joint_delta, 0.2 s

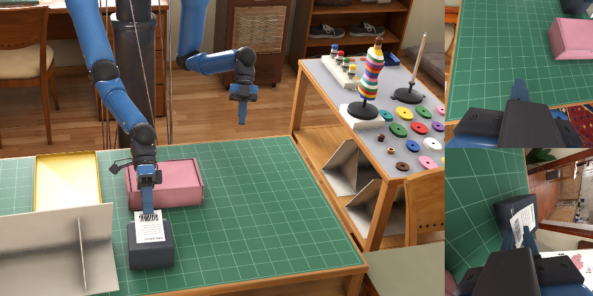R joints -15 40 49 -23 -41 -61, 810 -76 95, 79 -5 -62, 61 -4 79, 21. L joints 30 -14 133 28 -87 -38, 437 298 126, 65 -17 -74, -26 -97 0, 0. Torso joints 667. Base. Camera 2059 -242 1190, -79 23 -57, 24 97 6

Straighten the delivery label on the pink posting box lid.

R500500500500500499480 L501499501501500499500 B500500500
